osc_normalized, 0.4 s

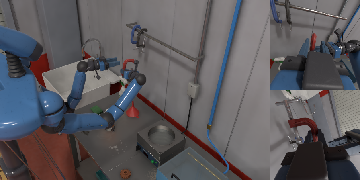R 696 76 520, 14 96 -25, -96 19 20, 21. L 651 92 599, 96 -26 -2, -26 -96 1, 40. Camera -171 -1164 1437, 50 64 -58, 79 -61 1

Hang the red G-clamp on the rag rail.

[-0.003, 0.002, 0.000, 0.000, 0.000, 0.000, 0.99, 0.044, -0.013, 0.002, 0.019, 0.004, 0.000, 0.15]
